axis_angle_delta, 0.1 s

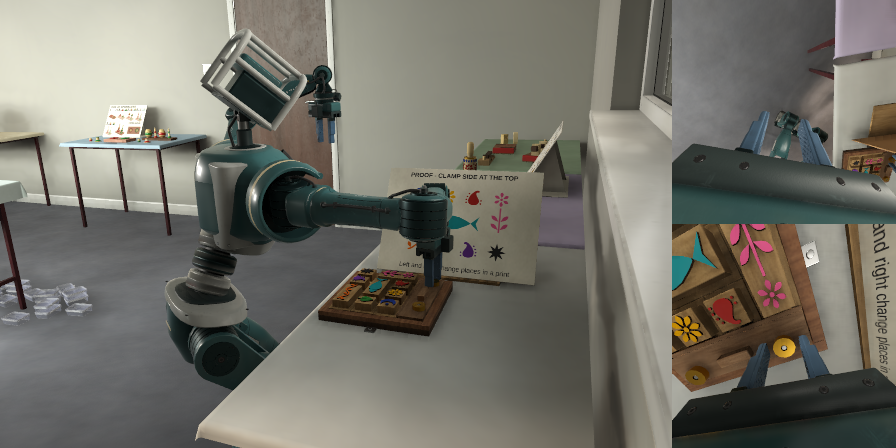R 392 -275 52, -1 0 -100, 84 54 0, 42. L 427 371 324, 0 0 -100, 31 -95 0, 42. Base. Camera -380 -1307 580, 42 86 -29, 89 -45 -4

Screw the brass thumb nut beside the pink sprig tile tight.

right position: 0.0 0.0 2.2; rotation: -0.81 0.19 0.56 0.1; gripper: 8.2
base: 0.0 0.0 0.0
